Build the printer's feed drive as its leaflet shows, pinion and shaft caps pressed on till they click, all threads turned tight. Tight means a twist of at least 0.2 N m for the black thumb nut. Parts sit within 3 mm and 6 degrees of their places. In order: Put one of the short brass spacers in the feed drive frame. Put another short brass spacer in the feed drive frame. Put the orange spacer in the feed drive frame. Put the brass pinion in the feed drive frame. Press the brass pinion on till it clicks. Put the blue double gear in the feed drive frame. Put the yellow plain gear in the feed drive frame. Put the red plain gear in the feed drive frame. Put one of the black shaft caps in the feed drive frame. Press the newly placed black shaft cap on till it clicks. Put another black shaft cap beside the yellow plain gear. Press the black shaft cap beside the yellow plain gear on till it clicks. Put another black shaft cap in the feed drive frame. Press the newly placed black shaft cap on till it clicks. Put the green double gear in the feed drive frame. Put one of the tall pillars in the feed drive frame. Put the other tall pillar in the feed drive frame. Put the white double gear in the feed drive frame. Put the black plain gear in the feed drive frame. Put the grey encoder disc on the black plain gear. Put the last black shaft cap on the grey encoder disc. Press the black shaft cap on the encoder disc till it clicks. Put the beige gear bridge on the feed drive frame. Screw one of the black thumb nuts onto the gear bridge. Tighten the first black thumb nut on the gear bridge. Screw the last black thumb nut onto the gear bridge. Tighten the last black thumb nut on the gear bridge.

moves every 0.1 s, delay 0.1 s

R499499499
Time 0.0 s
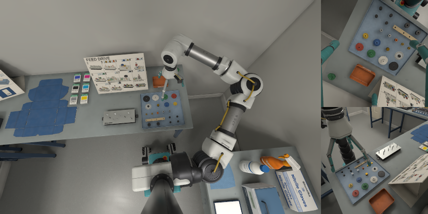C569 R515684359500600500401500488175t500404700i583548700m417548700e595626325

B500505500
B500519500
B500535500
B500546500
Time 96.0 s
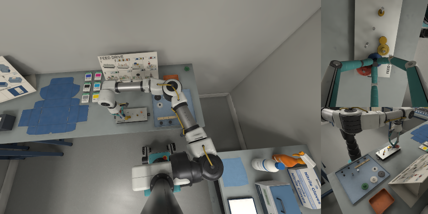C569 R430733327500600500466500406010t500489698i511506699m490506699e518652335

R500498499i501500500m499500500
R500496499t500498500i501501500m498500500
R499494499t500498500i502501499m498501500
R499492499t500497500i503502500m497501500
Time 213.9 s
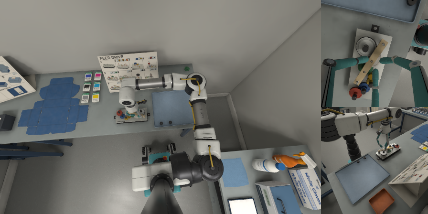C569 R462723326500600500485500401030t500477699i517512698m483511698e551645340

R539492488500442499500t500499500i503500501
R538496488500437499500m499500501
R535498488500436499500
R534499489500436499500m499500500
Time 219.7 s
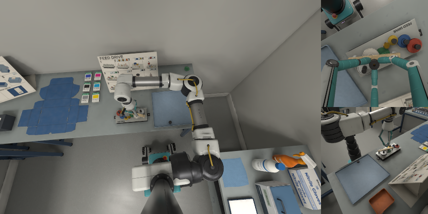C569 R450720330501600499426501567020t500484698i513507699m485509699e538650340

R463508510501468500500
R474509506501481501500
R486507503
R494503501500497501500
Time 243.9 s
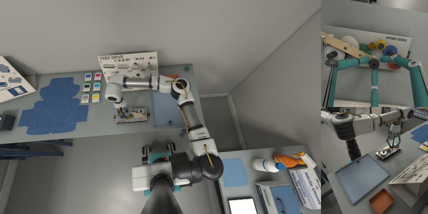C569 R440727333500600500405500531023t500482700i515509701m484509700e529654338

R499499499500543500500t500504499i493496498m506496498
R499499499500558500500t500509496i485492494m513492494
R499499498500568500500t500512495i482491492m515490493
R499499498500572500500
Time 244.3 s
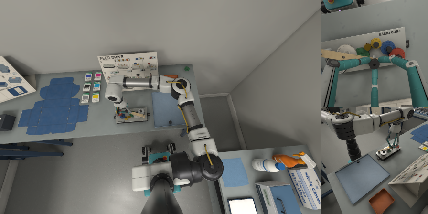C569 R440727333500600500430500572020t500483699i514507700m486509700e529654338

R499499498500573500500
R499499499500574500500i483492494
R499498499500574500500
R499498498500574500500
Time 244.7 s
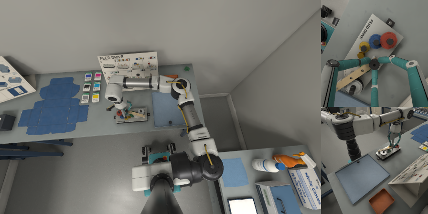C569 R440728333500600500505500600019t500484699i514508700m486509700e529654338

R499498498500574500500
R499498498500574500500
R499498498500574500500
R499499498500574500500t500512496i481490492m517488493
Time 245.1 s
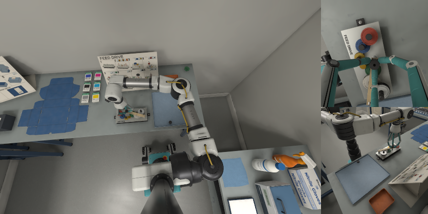C569 R440728333500600500577500564020t500484699i514508700m486509700e529654338

R499499498500574500500t500514496i478489491m519487492
R499498498500574500500t500515495i476488490m520486491
R499498498500574500500
R499498498500574500500i477488490
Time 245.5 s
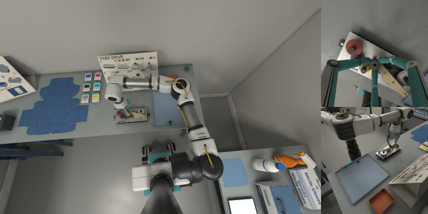C569 R440728333500600500599500486019t500484699i514508700m486509699e529654337

R499498498500574500500
R499498498500574500500
R499498499500574500500
R499498499500574500500
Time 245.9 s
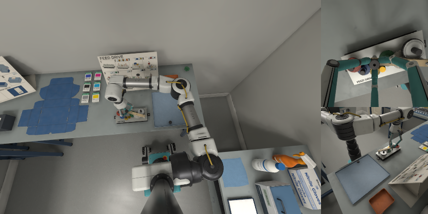C569 R440728333500600500556500417019t500484699i514508700m486508699e529654337

R499498499500574500500
R499498499500574500500t500513496i479491492m517488493
R499498499500574500500t500511497i481492493m515490494
R499498499500574500500t500510497i482492493m514490494
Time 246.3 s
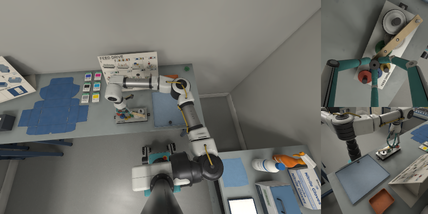C569 R440728333500600500477500403019t500484699i514508700m486508699e529654338

R499498499500574500500t500512496i480491492m516489493
R499498499500572500500t500511496i482492493m514490494
R499498499500562500500
R499498499500549500500
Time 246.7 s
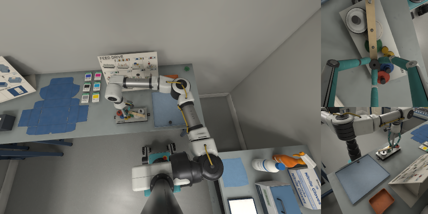C569 R440728333500600500413500450019t500483699i514508700m486508699e529654338

R499498499500531500500
hold
hold
hold
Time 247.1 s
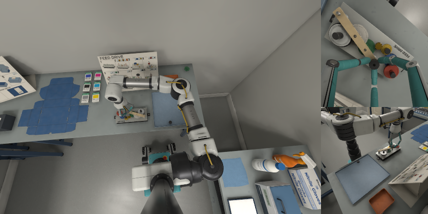C569 R440728333500600500402500483019t500483699i513508700m486508699e529654338

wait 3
Rt500511497i483492493m515492494
hold
R499497499
hold
hold
R499497499500495500500t500506498i491496497m508496497
R499497499501486500500t500501500i499500500m500500501
R499498499501466500500t500499500i501500500m499501500
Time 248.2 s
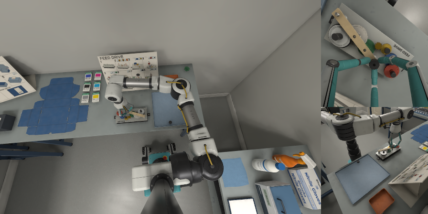C569 R440728333500600500402500481020t500483699i514508700m485508700e529654338

R499498499501447500500t500498500i501500500m499501500
R500499499500433499500i502500499m499501499
R500500499500427499500t500498500i502501500m498501500
R500500499500425499500t500496500i505503500m496502500
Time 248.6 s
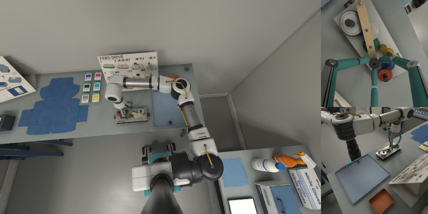C569 R440727333500600500428500430025t500480699i516509700m484509700e529654338

R499499499500424500500t500497500i504502500m497502500
R499499499500424500500
R499499499500424500500
R500499499500424500500
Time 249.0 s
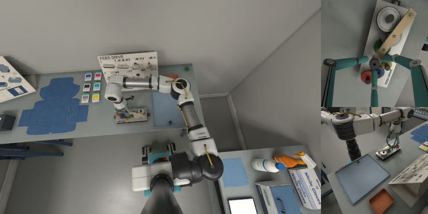C569 R440727333500600500505500400033t500477699i520512700m480511700e528654338

R500499499500424500500
R499499499500424500500
R499499499500424500500
R499499498500424500500
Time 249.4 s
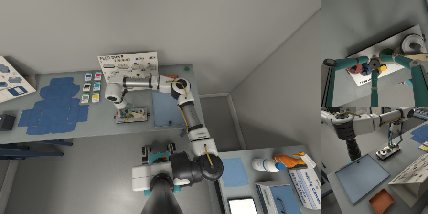C569 R440727333500600500579500438033t500477699i520512700m480511700e528653338

R499499498500424500500
R500499499500424500500
R499500499500424500500
R499500499500424500500
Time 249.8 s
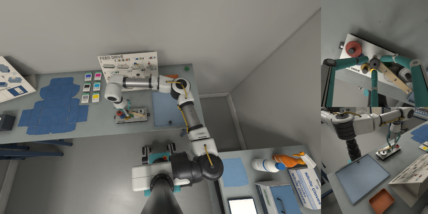C569 R440727333500600500598500519033t500477699i520512700m480511700e528653338

R499499499500424500500
R499499499500423500500
R500499499500423500500
R500499499500424500500
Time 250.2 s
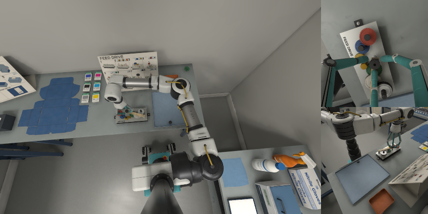C569 R440727333500600500550500587033t500477699i520512700m480511700e528653338

R500499499500424500500
R499499499500424500500
R499499499500424500500
R499499499500424500500
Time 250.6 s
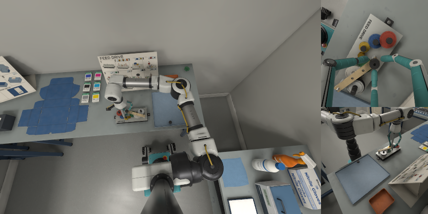C569 R440727333500600500467500595033t500477699i520512700m480511700e529653338

R499499499500428500500
R499499499500447500500
hold
hold
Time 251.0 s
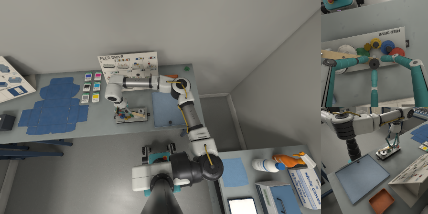C569 R440727333500600500413500549033t500477699i520512700m480511700e529653338

hold
hold
hold
R500500499500501500500t500505500i495497500m505497500
R500500499500504500500t500510500
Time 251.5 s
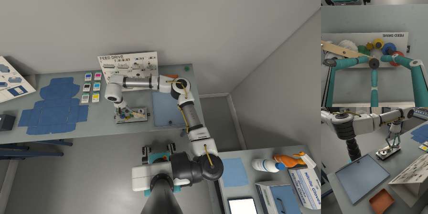C569 R440727333500600500410500544033t500477699i520511700m480511700e529653338

R499499499500513500500t500505500i495497500m505497500
R499499499500525500500t500499500i495497500m505497500
R499499499500542500500t500506498i493496497m507496497
R499499498500557500500t500516494i482491492m517489492
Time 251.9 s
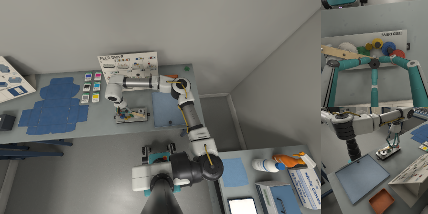C569 R440727333500600500419500559022t500482700i515508700m485509700e529653338

R500499498500566500500t500525490i472486486m527483486
R499499499500571500500t500526490i469484485m529480485
R499498499500572500500t500524491i470484486
R499498499500573500500
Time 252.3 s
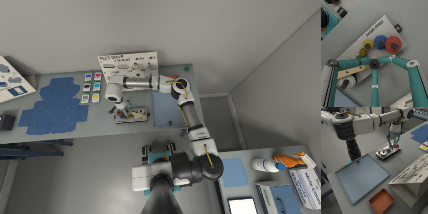C569 R440727333500600500479500598018t500485698i514507699m487509699e529653338

R499498499500573500500m528479485
R499498499500573500500
R499498499500573500500
R499498499500573500500
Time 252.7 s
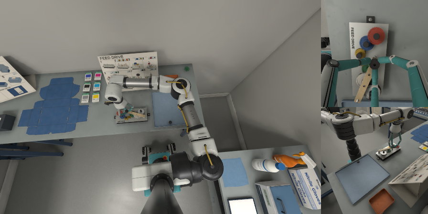C569 R440727333500600500557500582018t500485698i514507699m486509699e529653338

R499498499500573500500
R499498499500573500500
R499498498500573500500
R499498498500570500500i469485486m528478485
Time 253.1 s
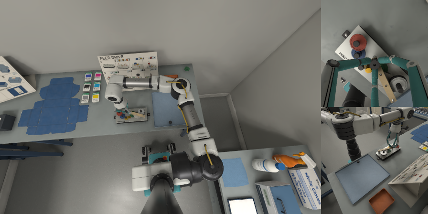C569 R440727333500600500599500515018t500485698i514507699m486509699e529653338

R499498498500558500500
R499498498500543500500
R499498498500532500500
R499498498500527500500
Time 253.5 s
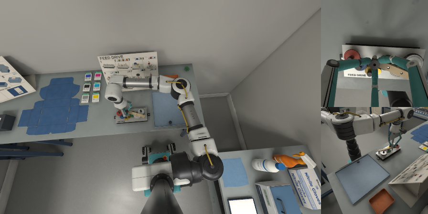C569 R440727333500600500589500454018t500485698i514507699m487509699e529653337

R499498498500526500500
R499498498500525500500m527477485
R499498498500525500500
R499498498500525500500
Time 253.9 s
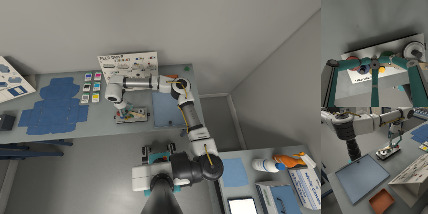C569 R440727333500600500572500430018t500485698i514507699m487509699e529653337

R499498498500525500500i468487485m526476485
R499498498500525500500
R499498498500524500500
R499498498500524500500i467489486m525474486
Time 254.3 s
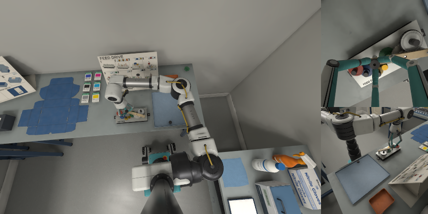C569 R440727333500600500550500413018t500485698i515506699m488510699e529653337

R499498498500525500500
R499498499500524500500i466490486m524473485
R499498499500520500500
R499498499500515500500
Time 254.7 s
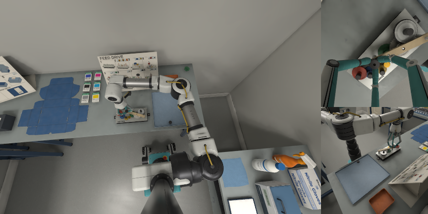C569 R440727333500600500525500403018t500485698i515505699m487509699e529653337

R499498498500511500500t500523492i465492485m524474485
R499498498500509500500
R499498498500509500500
R499498498500509500500
